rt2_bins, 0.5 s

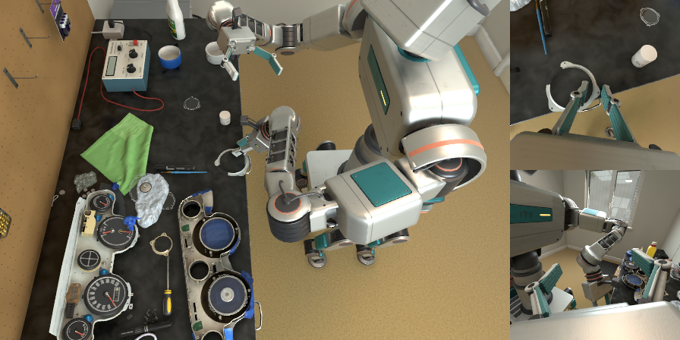R 470 -81 1074, -40 91 -7, 86 41 30, 144. L 527 -24 784, 49 -25 -83, -45 -89 0, 32. Camera 567 684 1838, -7 -50 -86, -100 7 4

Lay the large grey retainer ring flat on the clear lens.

0 128 128 128 128 128 128 0 128 128 127 128 128 128 199
